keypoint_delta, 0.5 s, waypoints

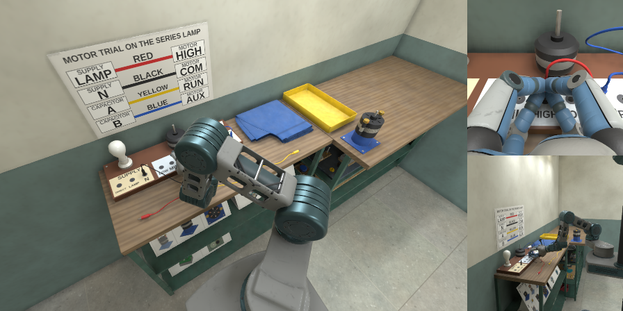R -217 682 621, -50 33 80, 72 67 18, 2, tips 0 -8 155, 9 0 155, 0 13 157, -13 0 157. Base. Camera 749, 0 74 67, 100 0 0

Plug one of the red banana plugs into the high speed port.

R500502499504505501497499500t500512494i482500488m500475484r524500485
